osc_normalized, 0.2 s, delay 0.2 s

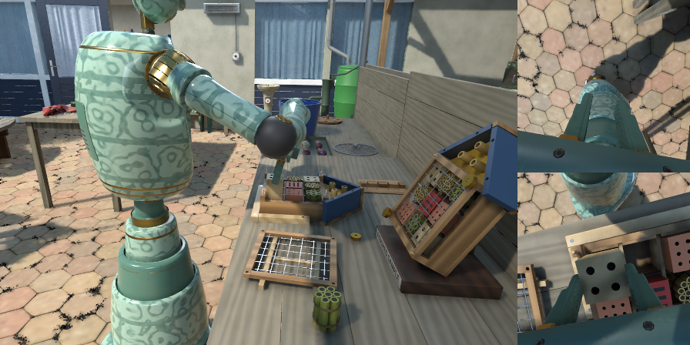R 349 -258 128, -20 13 -97, 58 82 -1, 52. L 343 330 161, 0 -1 -100, 54 -84 1, 29. Base. Camera -208 -1124 514, 47 82 -34, 87 -49 1

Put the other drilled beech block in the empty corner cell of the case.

[-0.002, -0.001, -0.100, 0.000, 0.000, 0.000, 0.23, 0.000, 0.000, 0.000, 0.000, 0.000, 0.000, 0.47, 0.000, 0.000, 0.000]
